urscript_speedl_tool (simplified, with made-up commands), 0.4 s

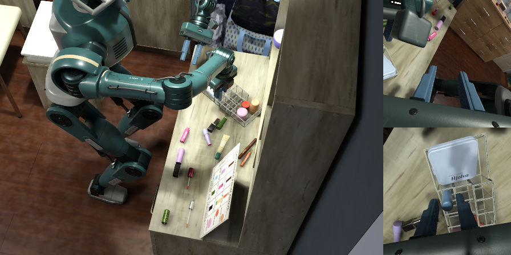R 119 1654 1148, 0 100 2, 72 -2 69, 29. L 3 1560 1223, -29 50 -82, -88 -48 1, 36. Base. Camera 1722, 1 86 52, 100 -1 0

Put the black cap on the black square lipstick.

right: speedl(in_tool([-0.001, -0.003, -0.092, 0.00, 0.00, 0.04]), a=5)
right: rq_move(188)
left: speedl(in_tool([0.000, 0.000, 0.000, 0.00, 0.00, 0.00]), a=5)
left: rq_move(173)
set_base([0.000, 0.000, 0.000])
